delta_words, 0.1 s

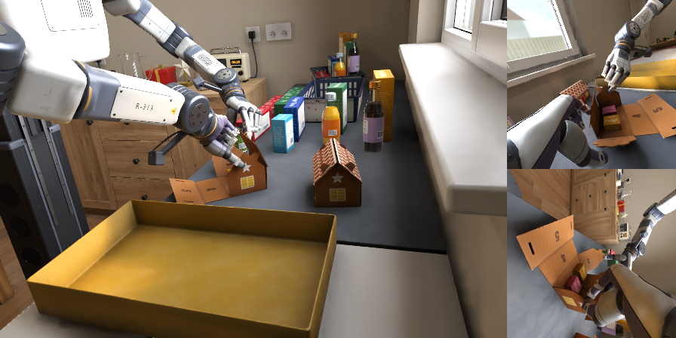R -62 288 763, 61 76 23, -35 0 94, 0, tips 16 32 123, 18 44 123, 7 45 63, -10 43 56, -22 42 51. L -64 295 923, -10 85 -51, -57 37 73, 51, tips 15 -2 124, 15 -92 126, 6 -44 74, -10 -40 66, -22 -39 59. Base. Camera 369, -3 38 93, 100 9 0

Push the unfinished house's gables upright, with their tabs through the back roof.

R left 2 down 7 away 2 tipleft 1t506517495i502487493m500500500r500499500l500500500 L down 1 tipaway 0 close 1t500500500i500500499m500500500l500500500 B500500500
